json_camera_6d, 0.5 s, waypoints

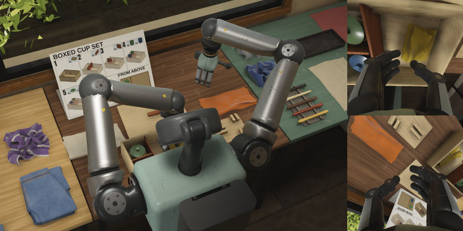R 131 -150 1805, -5 62 78, -36 72 -60, 22, tips 0 -21 145, 23 19 147, 0 19 146, -23 19 147. L -5 120 1753, -3 61 79, 90 -32 28, 22, tips 0 20 144, 23 -18 147, 0 -19 146, -23 -19 146. Base. Camera 1554, 5 -62 -78
{"right": {"position": [0.131, -0.150, 1.805], "rotation": [0.932, 0.312, -0.183, -0.358, 0.719, -0.596], "gripper": 0.022, "thumb": [0.000, -0.021, 0.145], "index": [0.023, 0.019, 0.147], "middle": [0.000, 0.019, 0.146], "ring": [-0.023, 0.019, 0.147]}, "left": {"position": [-0.005, 0.120, 1.753], "rotation": [-0.429, -0.720, 0.545, 0.903, -0.325, 0.281], "gripper": 0.022, "thumb": [0.000, 0.020, 0.144], "index": [0.023, -0.018, 0.147], "middle": [0.000, -0.019, 0.146], "ring": [-0.023, -0.019, 0.146]}, "base": [0.000, 0.000, 0.000]}

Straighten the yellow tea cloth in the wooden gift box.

{"right": {"position": [0.131, -0.150, 1.805], "rotation": [0.932, 0.312, -0.183, -0.358, 0.719, -0.596], "gripper": 0.022, "thumb": [0.000, -0.021, 0.145], "index": [0.023, 0.019, 0.147], "middle": [0.000, 0.019, 0.146], "ring": [-0.023, 0.018, 0.147]}, "left": {"position": [-0.013, 0.141, 1.788], "rotation": [-0.428, -0.721, 0.545, 0.903, -0.313, 0.294], "gripper": 0.022, "thumb": [0.000, 0.020, 0.145], "index": [0.023, -0.019, 0.147], "middle": [0.000, -0.019, 0.146], "ring": [-0.023, -0.020, 0.147]}, "base": [0.000, 0.000, 0.000]}
